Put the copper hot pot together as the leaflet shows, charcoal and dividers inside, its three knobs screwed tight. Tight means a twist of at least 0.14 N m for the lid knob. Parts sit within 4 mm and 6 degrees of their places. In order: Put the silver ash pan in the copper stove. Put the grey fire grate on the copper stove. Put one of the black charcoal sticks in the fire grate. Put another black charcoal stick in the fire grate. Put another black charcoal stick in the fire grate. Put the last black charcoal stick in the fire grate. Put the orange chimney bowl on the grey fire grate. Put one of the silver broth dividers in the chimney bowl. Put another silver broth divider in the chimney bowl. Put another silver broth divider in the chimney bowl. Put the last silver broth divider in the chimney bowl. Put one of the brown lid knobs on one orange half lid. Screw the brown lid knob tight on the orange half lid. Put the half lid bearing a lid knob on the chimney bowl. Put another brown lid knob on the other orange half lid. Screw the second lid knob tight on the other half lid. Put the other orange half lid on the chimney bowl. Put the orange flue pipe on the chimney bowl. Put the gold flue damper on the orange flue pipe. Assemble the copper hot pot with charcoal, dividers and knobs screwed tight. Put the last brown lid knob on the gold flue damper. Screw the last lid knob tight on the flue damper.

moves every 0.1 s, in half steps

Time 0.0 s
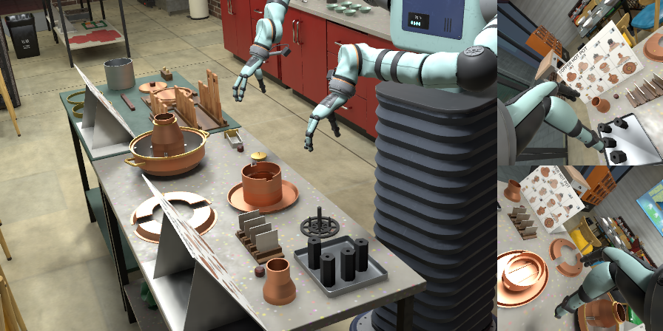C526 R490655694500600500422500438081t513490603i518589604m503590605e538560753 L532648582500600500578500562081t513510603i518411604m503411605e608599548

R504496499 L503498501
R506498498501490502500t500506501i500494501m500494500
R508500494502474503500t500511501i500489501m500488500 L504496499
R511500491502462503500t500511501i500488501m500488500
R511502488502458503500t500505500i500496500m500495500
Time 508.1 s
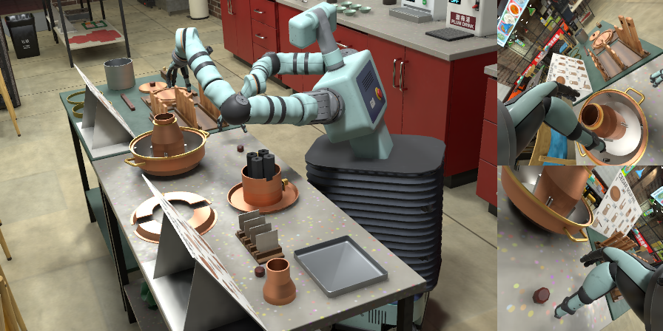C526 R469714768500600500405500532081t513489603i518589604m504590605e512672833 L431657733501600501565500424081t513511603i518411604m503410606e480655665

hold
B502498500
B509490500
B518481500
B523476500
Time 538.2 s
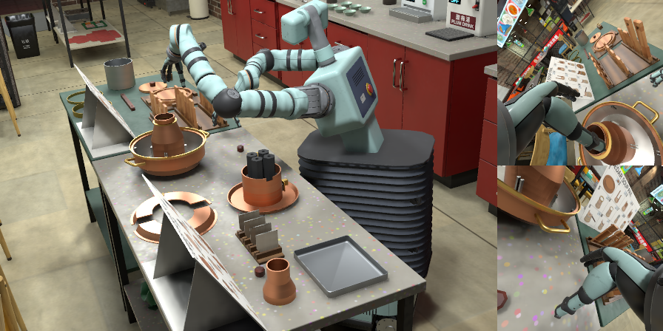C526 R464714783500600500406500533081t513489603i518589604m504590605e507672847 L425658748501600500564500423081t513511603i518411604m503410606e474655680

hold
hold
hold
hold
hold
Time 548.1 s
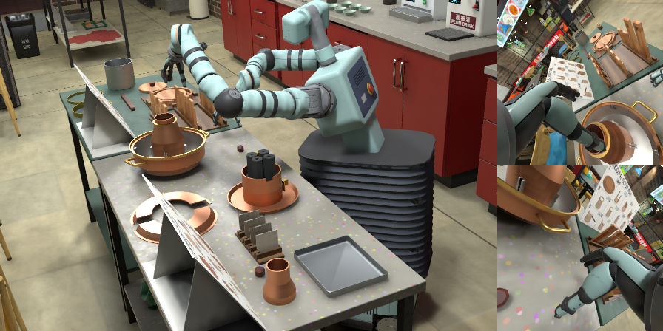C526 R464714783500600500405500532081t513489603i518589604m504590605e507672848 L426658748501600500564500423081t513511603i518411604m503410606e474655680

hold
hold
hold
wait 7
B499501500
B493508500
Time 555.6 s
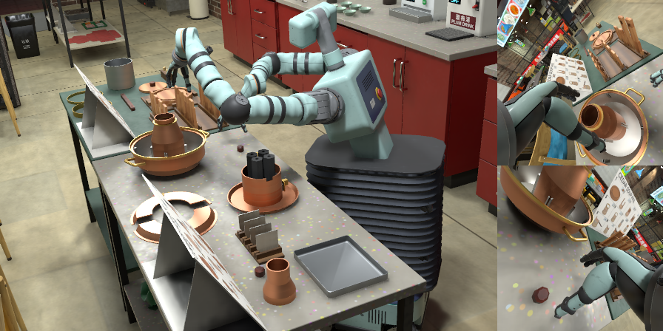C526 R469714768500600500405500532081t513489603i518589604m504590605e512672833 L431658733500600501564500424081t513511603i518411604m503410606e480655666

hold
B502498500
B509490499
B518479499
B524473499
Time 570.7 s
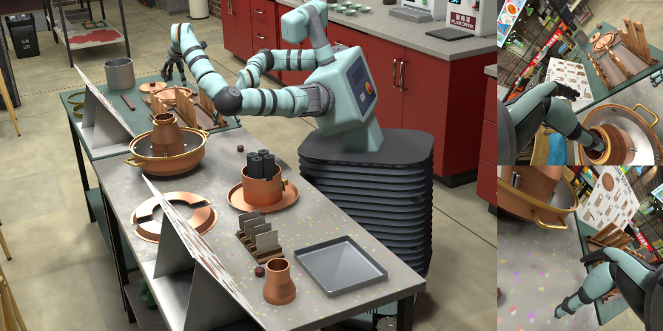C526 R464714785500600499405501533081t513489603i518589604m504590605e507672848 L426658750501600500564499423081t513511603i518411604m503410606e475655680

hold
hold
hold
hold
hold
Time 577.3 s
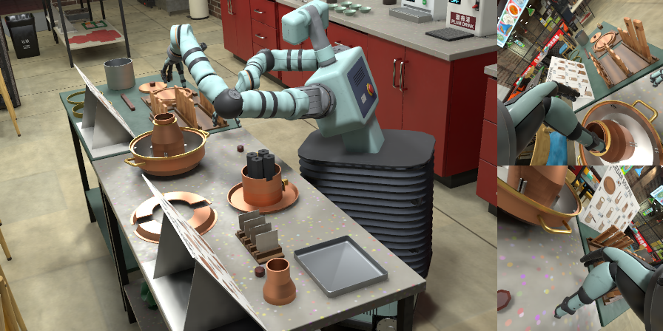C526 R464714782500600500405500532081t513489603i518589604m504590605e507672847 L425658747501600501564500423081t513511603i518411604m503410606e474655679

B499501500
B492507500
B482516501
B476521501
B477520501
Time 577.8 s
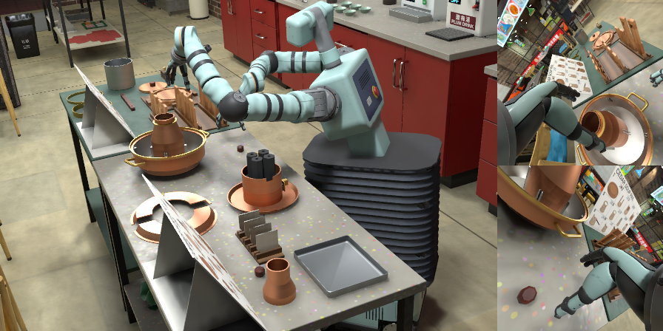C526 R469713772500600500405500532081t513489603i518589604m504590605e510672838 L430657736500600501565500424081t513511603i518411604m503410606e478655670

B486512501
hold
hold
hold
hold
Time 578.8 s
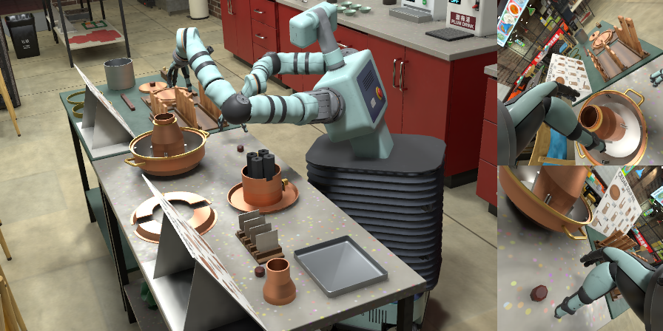C526 R470714770500600500405500532081t513489603i518589604m504590605e512672834 L431658735501600500565500424081t513511603i518411604m503410606e480655667

hold
hold
hold
hold
B502498500
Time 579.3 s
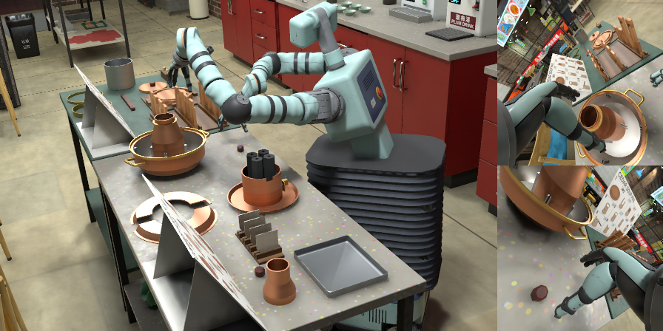C526 R470714769500600500405500532081t513489603i518589604m504590605e512672834 L431658734501600501565500424081t513511603i518411604m503410606e480655666

B511490499
B520481498
B524477498
B520481498
B510491499
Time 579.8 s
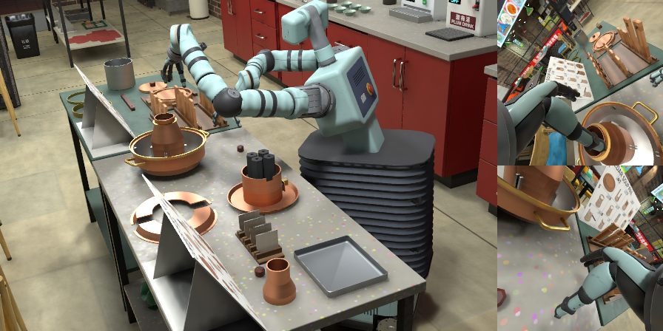C526 R464715785501600499406501533081t513489603i518589604m504590605e508672847 L425658750501600499564499423081t513511603i518411604m503410606e474655679

hold
hold
hold
hold
hold
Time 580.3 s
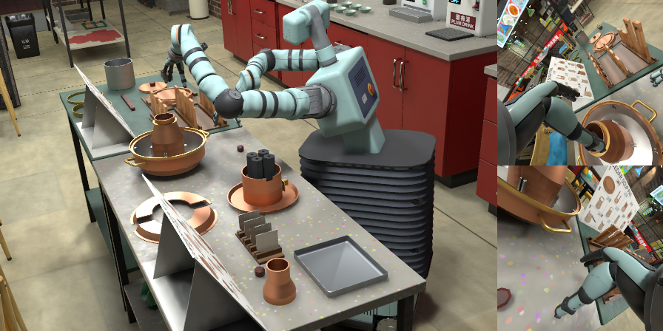C526 R464714783500600500405500533081t513489603i518589604m504590605e507672847 L426658748501600500564500423081t513511603i518411604m503410606e474655680

hold
hold
hold
hold
hold
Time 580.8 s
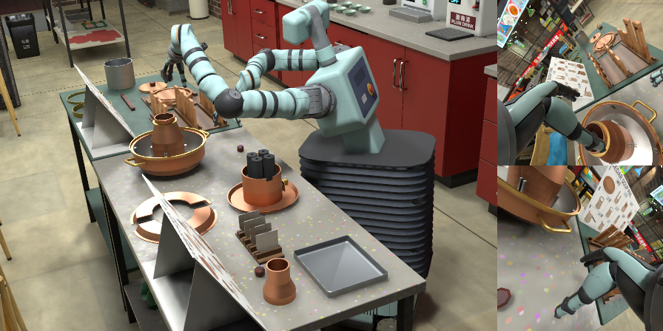C526 R465714783500600500405500533081t513489603i518589604m504590605e507672847 L426658747501600501564500423081t513511603i518411604m503410606e474655679

hold
hold
hold
hold
hold
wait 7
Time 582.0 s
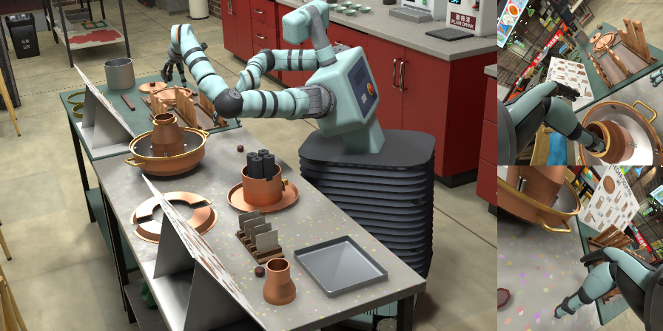C526 R464714783500600500405500533081t513489603i518589604m504590605e507672847 L426658748501600501564500423081t513511603i518411604m503410606e474655680

B498502500
B491510501
B482520502
B478525502
B481521502
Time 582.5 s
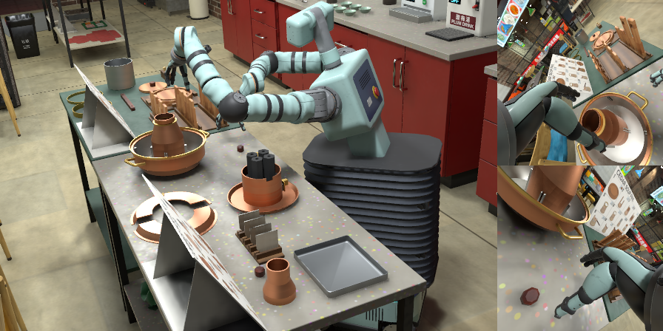C526 R469713770500600500405500532081t513489603i518589604m504590605e510672837 L430657735500600501565501424081t513511603i518411604m503410606e478655669

B490511501
hold
hold
hold
hold
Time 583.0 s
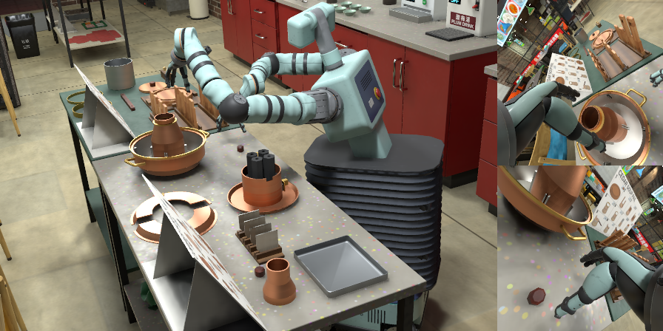C526 R468714770500600499405500532081t513489603i518589604m504590605e511672834 L430658735501600500565500424081t513511603i518411604m503410606e479655666

hold
hold
hold
hold
hold
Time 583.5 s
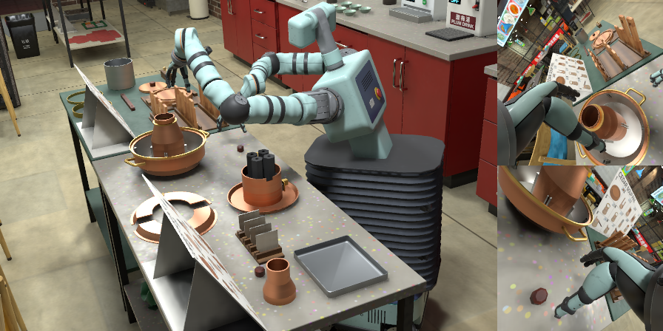C526 R469714769500600500405500532081t513489603i518589604m504590605e511672834 L430658734501600500565500424081t513511603i518411604m503410606e479655666

hold
hold
hold
B501499500
B506493500
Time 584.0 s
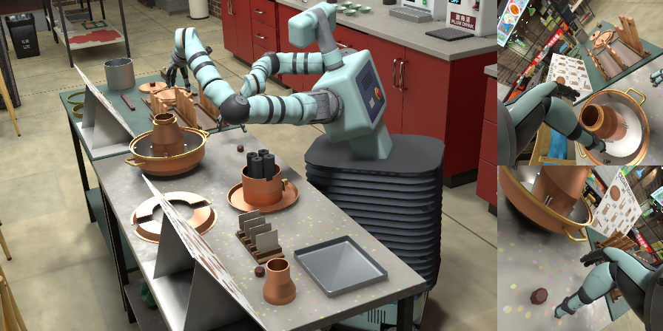C526 R469714769500600500405500532081t513489603i518589604m504590605e511672834 L430658734501600501565500424081t513511603i518411604m503410606e479655666

B515483499
B522475499
B522476499
B514484499
hold
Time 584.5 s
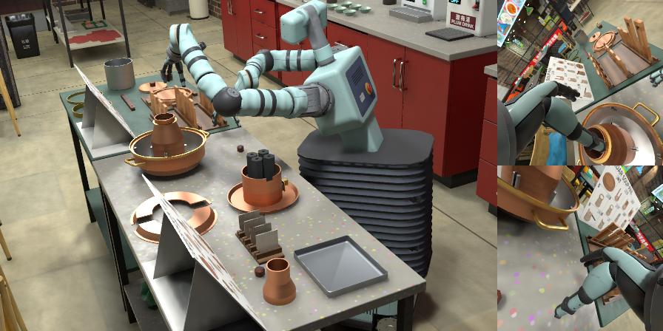C526 R463715785501600499405501533081t513489603i518589604m504590605e507672848 L425658750501600499564499423081t513511603i518411604m503410606e474655680

hold
hold
hold
hold
hold
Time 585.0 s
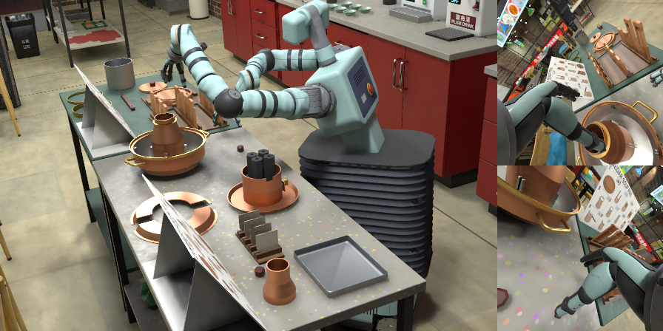C526 R464714783500600500405500532081t513489603i518589604m504590605e507672848 L425658748501600500564500423081t513511603i518411604m503410606e474655680

hold
hold
hold
hold
hold
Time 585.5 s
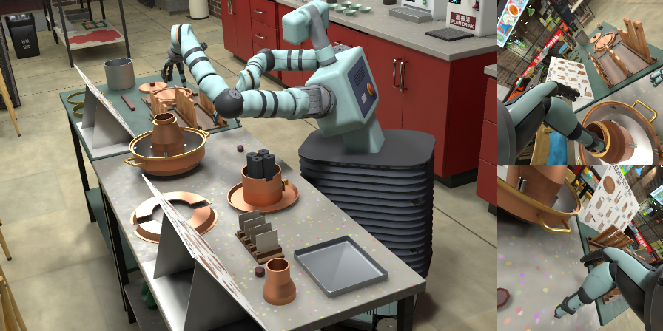C526 R464714783500600500405500532081t513489603i518589604m504590605e507672847 L426658748501600501564500423081t513511603i518411604m503410606e474655680

hold
hold
hold
hold
hold
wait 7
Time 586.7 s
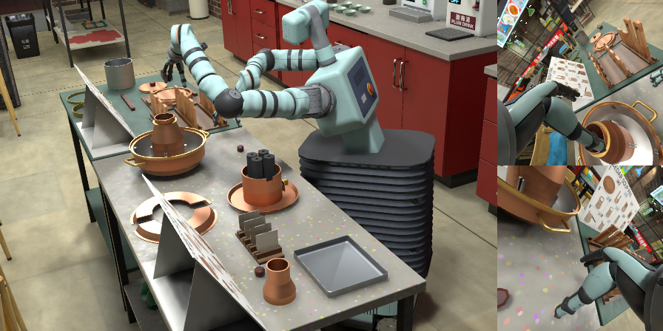C526 R464714783500600500405500532081t513489603i518589604m504590605e507672847 L426658748501600501564500423081t513511603i518411604m503410606e474655680

B496504500
B488513500
B479522499
B476525499
B481520500
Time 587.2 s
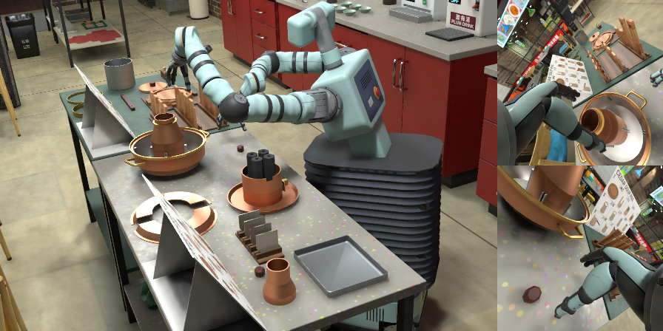C526 R470713770500600500405500532081t513489603i518589604m504590605e511672837 L431657735500600501564501423081t513511603i518411604m503410606e479655669

B491510500
hold
hold
hold
hold
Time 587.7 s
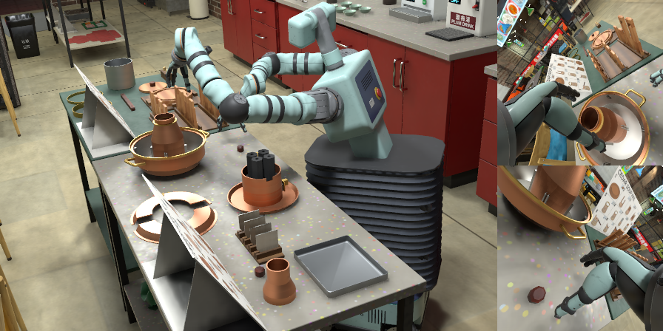C526 R469714771500600499406501533081t513489603i518589604m504590605e512672834 L430658736501600500564499423081t513511603i518411604m503410606e479655667

hold
hold
hold
hold
hold
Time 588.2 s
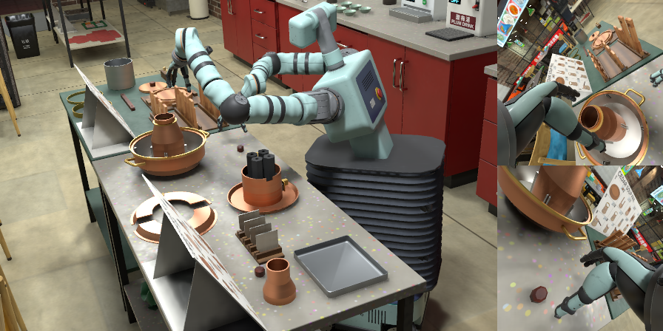C526 R469714770500600500405500533081t513489603i518589604m504590605e512672834 L431658735501600500564500423081t513511603i518411604m503410606e479655666

hold
hold
hold
B502497500
B510489500
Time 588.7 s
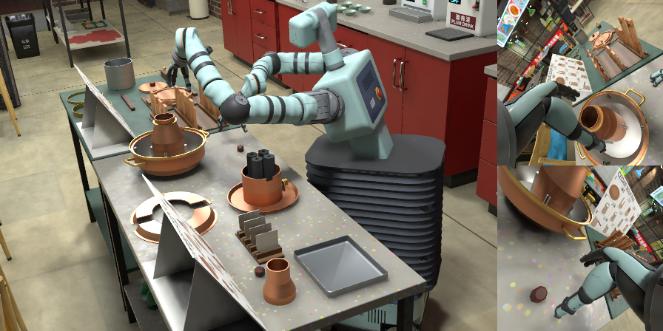C526 R469714770500600500405500533081t513489603i518589604m504590605e512672835 L431658735500600501564500423081t513511603i518411604m503410606e479655667

B520479500
B526474501
B523477501
B514486500
hold
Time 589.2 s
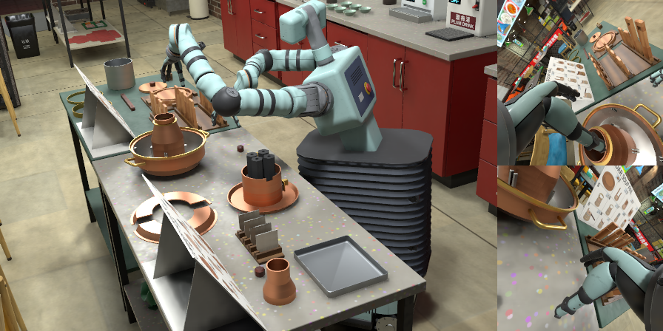C526 R463715786501600499405501533081t513489603i518589604m504590605e506672849 L424658751501600500564499423081t513511603i518411604m503410606e474655681

hold
hold
hold
hold
hold
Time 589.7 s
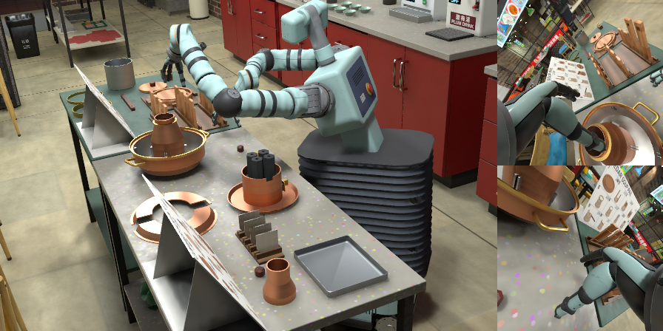C526 R463714784500600500405500533081t513489603i518589604m504590605e506672849 L425658749501600500564500423081t513511603i518411604m503410606e474655681

hold
hold
hold
hold
hold
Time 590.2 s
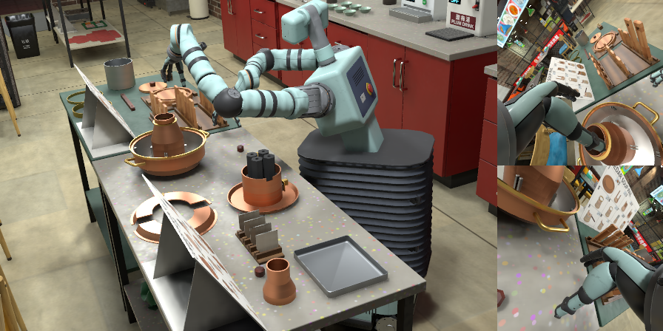C526 R464714784500600500405500532081t513489603i518589604m504590605e506672849 L425658749501600501564500423081t513511603i518411604m503410606e474655681

hold
hold
hold
hold
hold
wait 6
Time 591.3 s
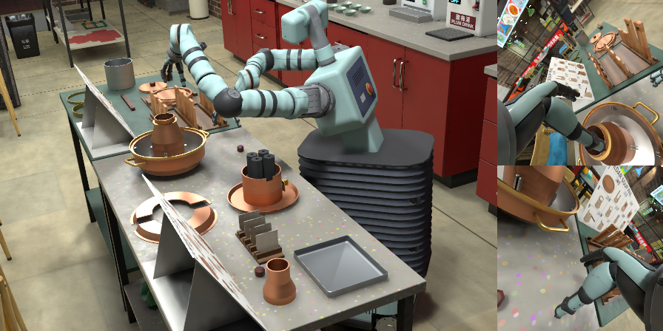C526 R464714784500600500405500532081t513489603i518589604m504590605e506672849 L425658749501600501564500423081t513511603i518411604m503410606e474655681

B497504500
B488514500
B480523499
B477527499
B480523499
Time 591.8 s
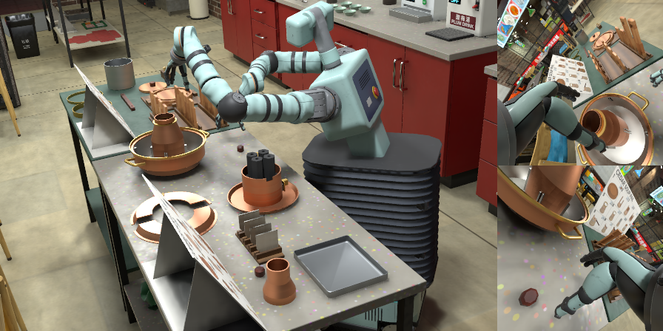C526 R468713773500600500405500533081t513489603i518589604m504590605e510672838 L429657738500600501564500423081t513511603i518411604m503410606e477655670

B489512500
hold
hold
hold
hold
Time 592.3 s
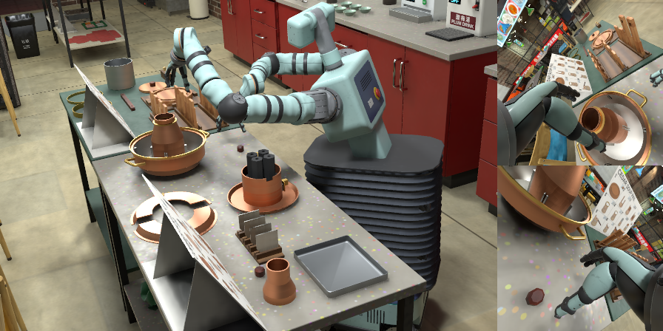C526 R468714770500600499406500533081t513489603i518589604m504590605e511672834 L429658736501600500564500423081t513511603i518411604m503410606e478655667

hold
hold
hold
hold
hold
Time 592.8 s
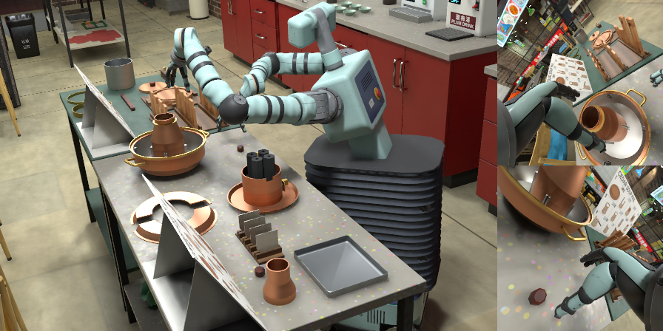C526 R468714770500600500405500533081t513489603i518589604m504590605e511672834 L430658735501600500564500423081t513511603i518411604m503410606e478655667

hold
hold
hold
hold
B506494500
